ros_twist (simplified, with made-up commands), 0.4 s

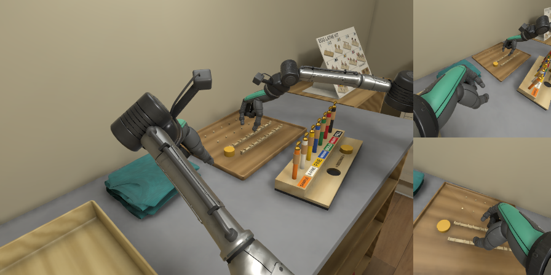R 779 -11 80, 4 26 -97, 98 -18 -1, 29, tips 15 16 124, 15 77 125, 7 43 74, -10 40 66, -21 39 60. L 611 336 193, -19 -54 -82, -94 35 -1, 8, tips 15 -31 124, 16 -63 125, 6 -44 74, -10 -40 66, -22 -39 60. Base. Camera 255 637 489, 66 -57 -48, -68 -73 -7

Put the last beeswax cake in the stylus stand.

right_twist: {linear: {x: 0.002, y: -0.001, z: -0.011}, angular: {x: 0.00, y: 0.00, z: 0.01}}
right_gripper: {position: 0.029}
right_thumb: {thumb_x: 0.000, thumb_y: 0.000, thumb_z: 0.000}
right_index: {index_x: 0.000, index_y: 0.000, index_z: 0.000}
right_middle: {middle_x: 0.000, middle_y: 0.000, middle_z: 0.000}
right_ring: {ring_x: 0.000, ring_y: 0.000, ring_z: 0.000}
right_little: {little_x: 0.000, little_y: 0.000, little_z: 0.000}
left_twist: {linear: {x: 0.000, y: 0.000, z: 0.000}, angular: {x: 0.00, y: 0.00, z: 0.00}}
left_gripper: {position: 0.007}
left_thumb: {thumb_x: 0.000, thumb_y: 0.000, thumb_z: 0.000}
left_index: {index_x: 0.000, index_y: 0.000, index_z: 0.000}
left_middle: {middle_x: 0.000, middle_y: 0.000, middle_z: 0.000}
left_ring: {ring_x: 0.000, ring_y: 0.000, ring_z: 0.000}
left_little: {little_x: 0.000, little_y: 0.000, little_z: 0.000}
cmd_vel: {linear: {x: 0.000, y: 0.000}, angular: {z: 0.000}}
